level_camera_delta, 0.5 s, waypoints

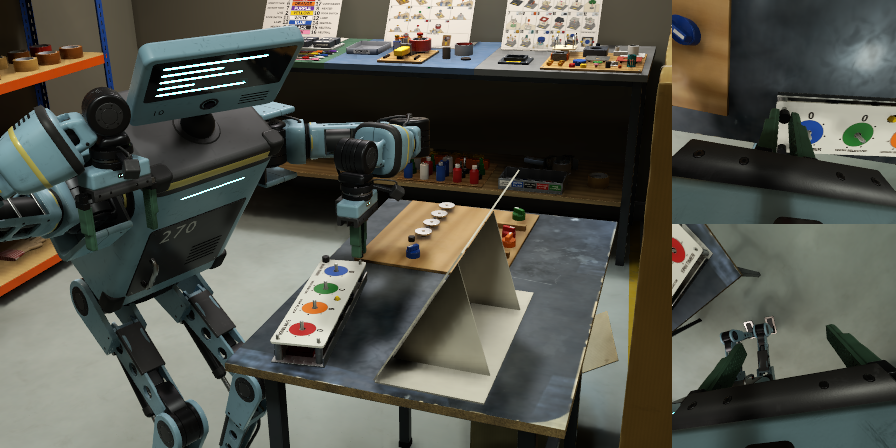R -382 512 1275, -1 100 0, -67 -1 -74, 109. L 21 698 1590, 0 100 0, -41 0 -91, 15. Base. Camera 776, -1 37 93, 100 4 0

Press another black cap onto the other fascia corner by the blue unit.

R500500500 L500511500500501500485 B500500500
